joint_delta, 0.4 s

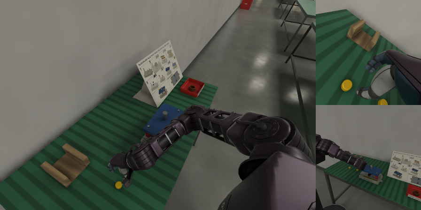R joints 41 40 -70 122 17 -81 82, 443 -70 878, 2 14 -99, 100 -9 0, 41, tips 13 13 105, 20 66 106, 5 66 105, -8 34 56, -18 33 50. Torso joints 716. Base. Camera 226 103 1493, 28 -67 -69, -90 -43 5

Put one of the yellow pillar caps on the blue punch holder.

R762427160447561503692501t500500500i500500500m500500500r500500500l500500500 B500500500
